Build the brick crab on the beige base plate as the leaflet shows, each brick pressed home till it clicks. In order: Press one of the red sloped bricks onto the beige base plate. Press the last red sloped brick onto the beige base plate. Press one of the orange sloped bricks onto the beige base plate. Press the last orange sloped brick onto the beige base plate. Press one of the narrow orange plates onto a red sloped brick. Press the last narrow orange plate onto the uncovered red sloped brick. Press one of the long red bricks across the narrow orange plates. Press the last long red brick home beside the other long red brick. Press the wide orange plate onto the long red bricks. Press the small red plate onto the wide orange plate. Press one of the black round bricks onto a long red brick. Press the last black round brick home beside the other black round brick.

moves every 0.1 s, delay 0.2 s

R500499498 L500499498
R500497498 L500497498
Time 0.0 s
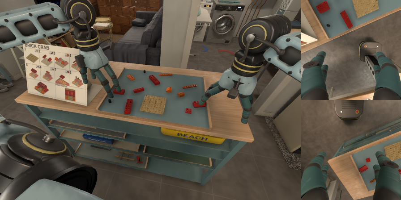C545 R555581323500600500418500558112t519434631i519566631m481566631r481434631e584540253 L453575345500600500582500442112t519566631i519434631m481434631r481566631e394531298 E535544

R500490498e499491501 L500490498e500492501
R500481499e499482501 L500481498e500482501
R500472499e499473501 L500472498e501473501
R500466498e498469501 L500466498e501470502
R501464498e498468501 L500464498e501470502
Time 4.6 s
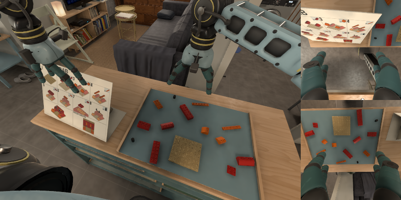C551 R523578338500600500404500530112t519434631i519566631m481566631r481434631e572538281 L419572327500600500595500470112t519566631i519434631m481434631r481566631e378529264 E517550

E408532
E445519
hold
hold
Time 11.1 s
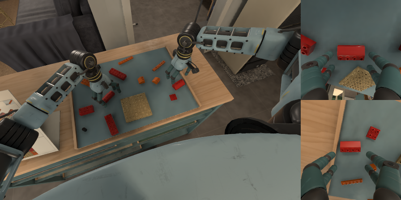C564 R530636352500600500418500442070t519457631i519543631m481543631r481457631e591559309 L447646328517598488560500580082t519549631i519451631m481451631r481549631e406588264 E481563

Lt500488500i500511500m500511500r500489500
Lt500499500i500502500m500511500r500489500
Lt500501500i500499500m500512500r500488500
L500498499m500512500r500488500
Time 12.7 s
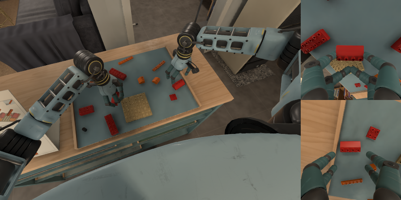C564 R530636352500600500418500442070t519457631i519543631m481543631r481457631e591559310 L462635321520598501499499600057t519534630i519461631m481495625r481505625e406594259 E481563

L515514492
L505512496
hold
hold
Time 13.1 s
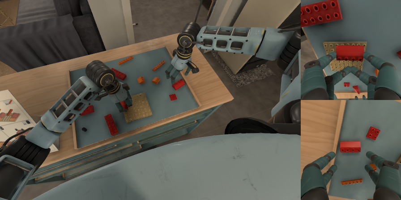C564 R530636352499600500418500442070t519457631i519543631m481543631r481457631e591559310 L469639317520598507470499595057t519534630i519461631m481495625r481505625e410599256 E481563

hold
hold
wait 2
R500500499 L500503501499499500500
R500501499 L501506502498499500500
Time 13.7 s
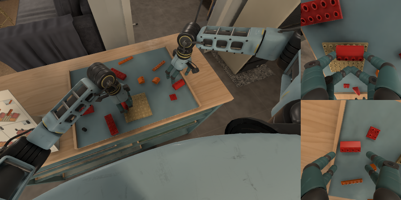C564 R530636352499600500418500442070t519457631i519543631m481543631r481457631e591559310 L470640317520598507470499595057t519534630i519461631m481495625r481505625e410600255 E481563

R499502499 L501508502
R499502499 L501508501
R499502499 L500506499
R499502499 L500505498
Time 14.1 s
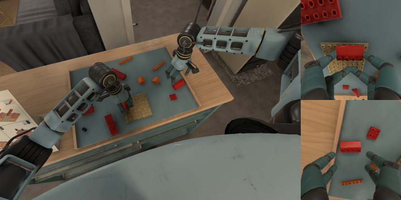C564 R530636352500600500418500442070t519457631i519543631m481543631r481457631e591559310 L470642318520598505469501595057t519534630i519461631m481495625r481505625e411600256 E481563

R499502499
R499502500 L500501497
R499502500500499499500 L499500498
R499502500 L497500499
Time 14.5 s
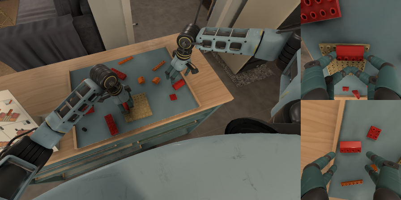C564 R530637352500600500418500442070t519457631i519543631m481543631r481457631e590560310 L470643318520598505469501595057t519534630i519461631m481495625r481505625e412600256 E481563

R499503499e496499503 L498500501
Re498497502 L499500502
R499502499 L502499501
R500503499 L503499499
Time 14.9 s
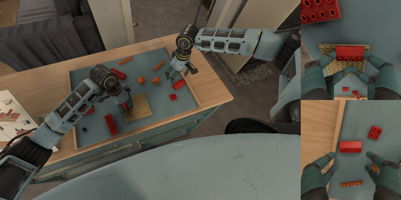C564 R530638352500600500419500442070t519457631i519543631m481543631r481457631e590560310 L470644318520598505469501595057t519534630i519461631m481495625r481505625e411600255 E481563

R500507499 L502499497
R500511499 L499501497
R499512499 L498505497
R499511499 L498509499
